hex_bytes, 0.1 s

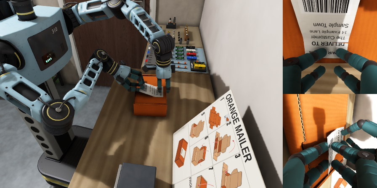R -4 532 665, 80 60 -6, 60 -80 -4, 2, tips 18 -8 131, 19 10 130, -19 10 130, -19 -8 131. L 103 546 662, 8 100 0, 7 -1 100, 14, tips 18 17 129, 19 -13 129, -19 -16 130, -19 15 130. Base. Camera 634, 0 66 75, 100 0 0

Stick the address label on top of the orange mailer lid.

8008047FD800800800D7D800772802800872801800872800800765802800800800800800800CDC8008008008007F3804800800800800800800800800800
